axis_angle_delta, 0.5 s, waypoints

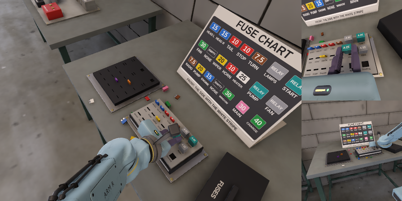R 472 241 83, 91 0 -41, -1 -100 -1, 22. Base. Camera 253 67 585, 37 51 -78, 82 -57 2

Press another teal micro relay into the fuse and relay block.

position: 0.1 -0.1 -0.8; rotation: 0.17 0.87 0.46 1.1; gripper: 1.3
base: 0.0 0.0 0.0
